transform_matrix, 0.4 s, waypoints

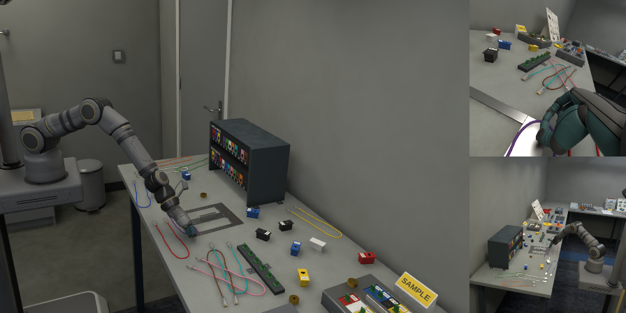R 481 -436 8, 42 0 -91, 0 -100 0, 0, tips 15 32 91, 16 42 92, 6 38 52. Base. Camera 112 -1432 706, 43 83 -36, 90 -44 5
matrix: 0.909 -0.001 0.417 0.481 0.000 -1.000 -0.003 -0.436 0.417 0.003 -0.909 0.008; gripper: 0.000; thumb: 0.015 0.032 0.091; index: 0.016 0.042 0.092; middle: 0.006 0.038 0.052
base: 0.000 0.000 0.000

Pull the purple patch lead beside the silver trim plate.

matrix: 0.905 -0.001 0.425 0.482 0.000 -1.000 -0.001 -0.452 0.425 0.001 -0.905 -0.001; thumb: 0.016 0.041 0.086; index: 0.018 0.033 0.086; middle: 0.005 0.038 0.052
